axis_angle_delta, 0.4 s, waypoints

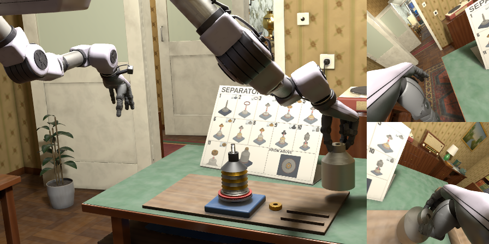R 390 -657 165, 0 0 -100, 64 -77 0, 32, tips 15 22 124, 22 68 126, 5 69 125, -11 40 60, -27 38 55. L 635 25 224, 0 0 -100, -100 0 0, 96, tips 15 12 123, 26 -105 124, 5 -106 125, -16 -106 122, -40 -102 103. Base. Camera -1055 -567 575, 95 22 -22, 21 -98 -6

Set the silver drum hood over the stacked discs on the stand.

right position: -0.3 7.8 6.6; rotation: 0.84 0.29 0.46 0.2; gripper: 1.7; thumb: 0.2 2.3 -0.6; index: -0.1 -1.4 -0.4; middle: 0.0 -1.2 -0.4; ring: 0.0 0.1 -0.3; little: 0.0 0.1 -0.2
left position: 0.0 0.0 0.0
